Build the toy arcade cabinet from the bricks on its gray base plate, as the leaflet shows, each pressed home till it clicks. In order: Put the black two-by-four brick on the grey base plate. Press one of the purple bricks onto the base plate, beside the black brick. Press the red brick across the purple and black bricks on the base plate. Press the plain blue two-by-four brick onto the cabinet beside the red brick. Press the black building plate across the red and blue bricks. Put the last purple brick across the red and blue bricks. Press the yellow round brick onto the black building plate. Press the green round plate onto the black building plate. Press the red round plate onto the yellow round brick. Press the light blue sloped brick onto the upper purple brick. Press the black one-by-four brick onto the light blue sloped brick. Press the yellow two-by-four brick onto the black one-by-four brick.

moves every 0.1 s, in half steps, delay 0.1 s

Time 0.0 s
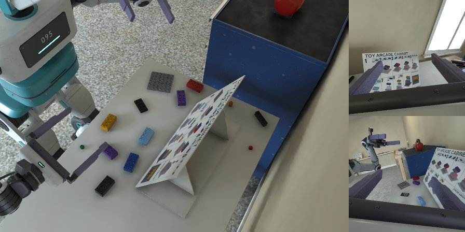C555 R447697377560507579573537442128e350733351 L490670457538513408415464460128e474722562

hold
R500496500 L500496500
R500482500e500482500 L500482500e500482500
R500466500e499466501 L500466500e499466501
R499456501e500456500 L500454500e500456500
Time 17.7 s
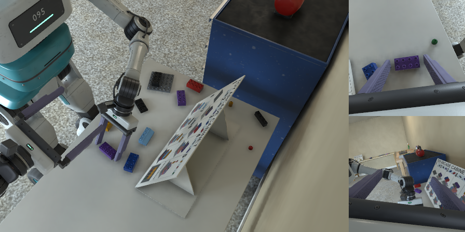C555 R447676377560507580573537442128e350712351 L450764394468587464425500566087e475712494

L500500500500500500460
hold
L500500500500500500460
L500500500500500500490
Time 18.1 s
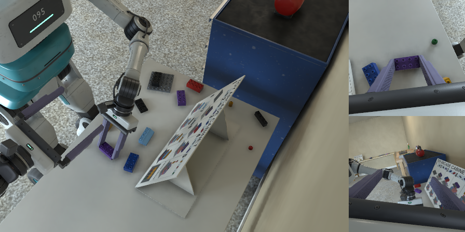C555 R447676377560507580573537442128e350712351 L450764394468587464425500566063e475712493

L500498500500500500490
L500492500500500500490
L500484500
L500468500
L500458500
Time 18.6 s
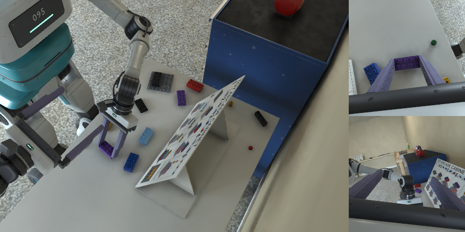C555 R447676377560507580573537442128e350712351 L450762394468587464425500567063e475711493

L500472500
hold
hold
hold
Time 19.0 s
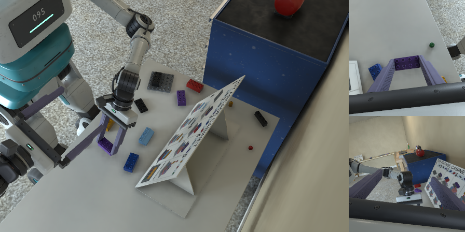C555 R447676377560507580573537442128e350712351 L450757394468587464425500566063e477709493

L500500500
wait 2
L508486512500490500500
L516474523500480500500
L524474535500474500500
L530480541500468500500
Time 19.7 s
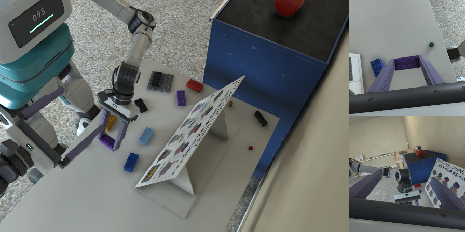C555 R447676377560507580573537442128e350712351 L452753398472587460419500559063e478708497

L530484543501466501500
L531488545501466501500
L531492545500464500500
L531492545500464500500
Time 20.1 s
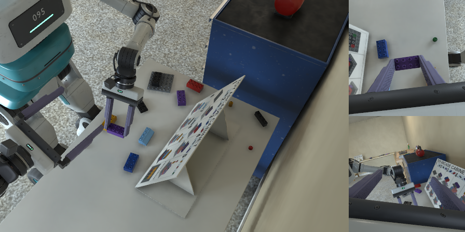C555 R447676377560507580573537442128e350712351 L459750408483587454406500535063e481709509

L531492545501466499500
L531494545503466500500
L531494545501464501500
L532494546500464500500
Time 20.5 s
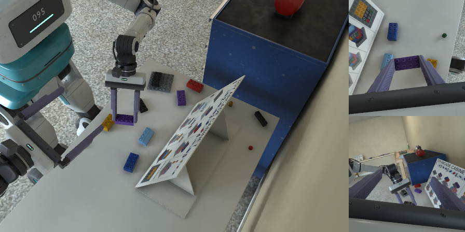C555 R447676377560507580573537442128e350712351 L466748418496587452400500508063e482709520

L532496546500466500500
L532496546500466500500
L531496548500464500500
L531496548501464499500
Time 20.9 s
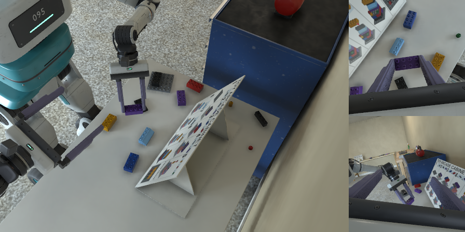C555 R447676377560507580573537442128e350712351 L473747428509587452402500481063e482709530

L531498548503466500500
L531498548501466501500
L531498548500464500500
L531500548501464499500
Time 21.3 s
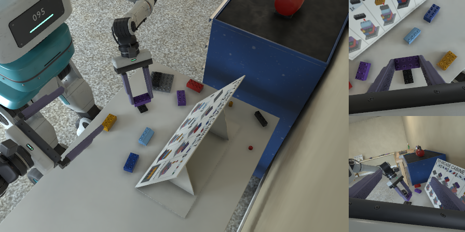C555 R447676377560507580573537442128e350712351 L479746438520588456409499459063e480709538

L532500549501466499500
L529500549500466500500
L529500549500464500500
L531500551501464499500
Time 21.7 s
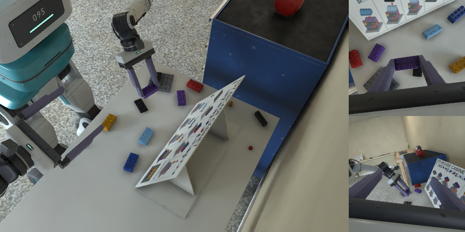C555 R447676377560507580573537442128e350712351 L486746448531587463423500436063e478708545

L531502551500464500500
L531502551500464500500
L528504551503466500500
L528504551501466499500
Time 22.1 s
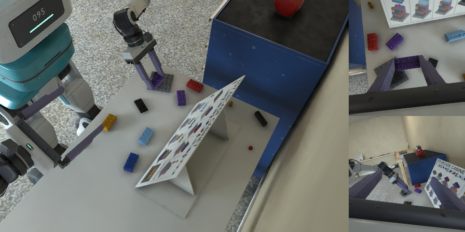C555 R447676377560507580573537442128e350712351 L493746461541587474447500415063e477708550

L528506551500464500500
L529508552500464500500
L527514546500468500500
L521520540500474500500
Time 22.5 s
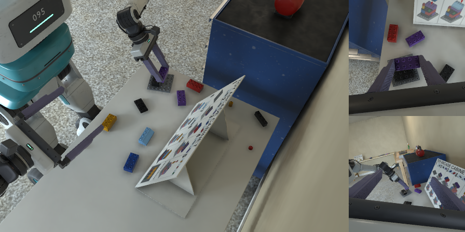C555 R447676377560507580573537442128e350712351 L500748472546587486472500404063e475707554

L513520523501484499500
L503520506
L499516499
L499512499
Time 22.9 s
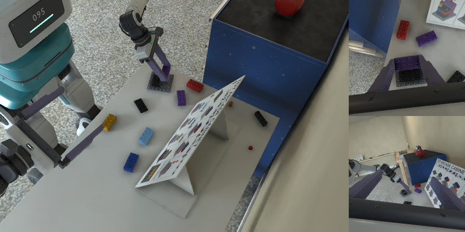C555 R447676377560507580573537442128e350712351 L502752477548587491481500402063e473708556

L500510500
L500508500
L500504500
L500502500
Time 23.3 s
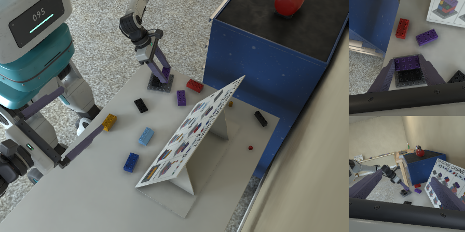C555 R447676377560507580573537442128e350712351 L502754477548587491481500402063e472708557

hold
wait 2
L499512499
L499522499497500500500
L497526500
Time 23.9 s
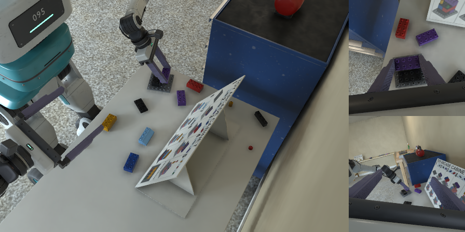C555 R447676377560507580573537442128e350712351 L502756477548587491481500402063e472709557

L496524501
L497518500
L499512499
L500510500
